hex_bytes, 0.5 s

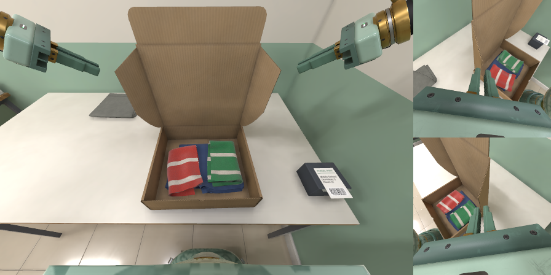R 251 145 373, -59 67 45, 50 -14 86, 8. L -285 145 358, 58 67 46, 53 12 -84, 10. Base. Head 0 49. Camera 566, 0 75 66, 100 0 0

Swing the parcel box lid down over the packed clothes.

7A68BE965981883554E637A573495A679862ABAEEE800800800800800
